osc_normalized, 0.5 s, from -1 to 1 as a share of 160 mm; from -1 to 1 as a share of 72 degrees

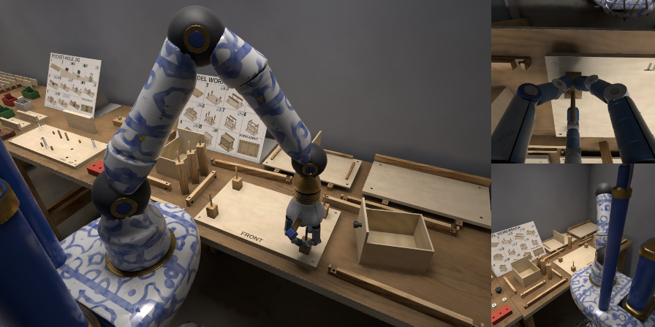R 301 -312 72, 2 -1 -100, 49 87 0, 27, tips 0 -10 147, 8 5 147, -40 23 147. Base. Camera -241 -477 697, 71 42 -56, 49 -87 -5

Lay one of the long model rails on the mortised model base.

[0.000, -0.003, 0.096, 0.000, 0.000, 0.000, 0.58, 0.000, -0.067, -0.009, 0.061, 0.036, -0.001, 0.094, -0.057, 0.000, 0.000, 0.000, 0.000]
